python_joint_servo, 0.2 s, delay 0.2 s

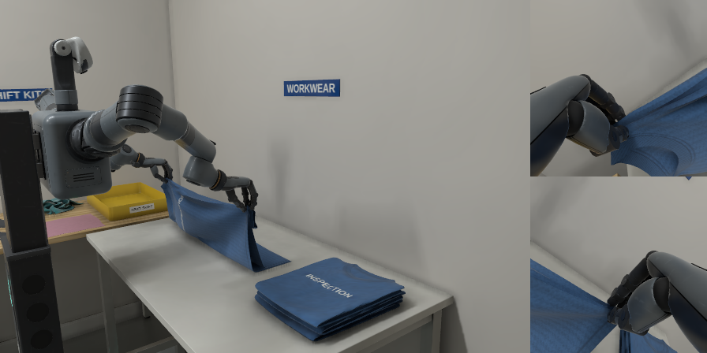R joints 76 110 -94 138 -164 38 -86, 495 -296 1030, 41 0 -91, 91 -1 41, 3, tips 15 32 124, 24 50 125, 6 53 127, -13 48 121. L joints 47 114 -94 135 -34 -35 131, 477 325 1013, 41 1 -91, -91 -1 -41, 1, tips 19 -41 121, 25 -59 125, 6 -58 125, -13 -51 121. Torso joints 724. Base. Camera -221 -1450 1405, 55 81 -20, 82 -57 -3
right.servo_j([1.322, 1.920, -1.641, 2.417, -2.867, 0.669, -1.496])
right.gripper.move(0.003)
right.move_thumb(0.015, 0.032, 0.124)
right.move_index(0.024, 0.050, 0.125)
right.move_middle(0.006, 0.053, 0.127)
right.move_ring(-0.013, 0.048, 0.121)
left.servo_j([0.821, 1.982, -1.633, 2.350, -0.592, -0.612, 2.291])
left.gripper.move(0.001)
left.move_thumb(0.019, -0.041, 0.121)
left.move_index(0.025, -0.059, 0.125)
left.move_middle(0.006, -0.058, 0.125)
left.move_ring(-0.013, -0.051, 0.121)
torso.move(0.724)
base.move(0.000, 0.000, 0.000)

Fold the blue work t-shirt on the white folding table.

right.servo_j([1.212, 1.950, -1.570, 2.405, -2.885, 0.561, -1.450])
right.gripper.move(0.000)
right.move_thumb(0.021, 0.065, 0.110)
right.move_index(0.022, 0.031, 0.115)
right.move_middle(0.006, 0.040, 0.120)
right.move_ring(-0.012, 0.048, 0.121)
left.servo_j([0.818, 1.984, -1.636, 2.349, -0.603, -0.612, 2.300])
left.gripper.move(0.000)
left.move_thumb(0.021, -0.063, 0.111)
left.move_index(0.023, -0.041, 0.118)
left.move_middle(0.006, -0.048, 0.120)
